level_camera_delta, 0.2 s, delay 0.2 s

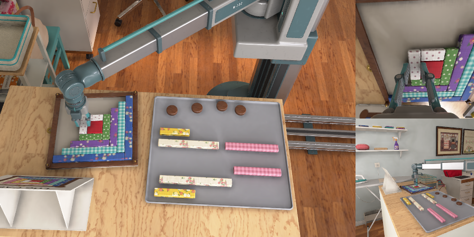R -317 1184 734, 0 100 0, 100 0 6, 27. Camera 1220, 2 84 54, 100 -3 0

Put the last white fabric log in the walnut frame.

R500500500500500500515
